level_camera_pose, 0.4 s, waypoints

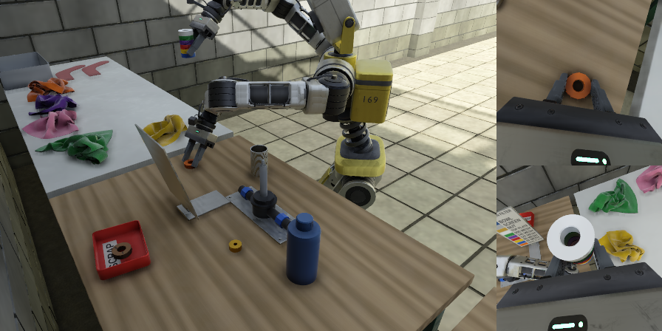R -213 273 1237, -61 71 -35, -50 0 86, 46. L -225 625 1100, -43 79 -45, -72 0 69, 44. Base. Camera 644, -2 51 86, 100 3 0
R447568559439571465450500586046 L444656525457579455428500569044 B500500500

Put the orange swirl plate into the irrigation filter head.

R447568559439571465450500586036 L444650525457579456428500570034
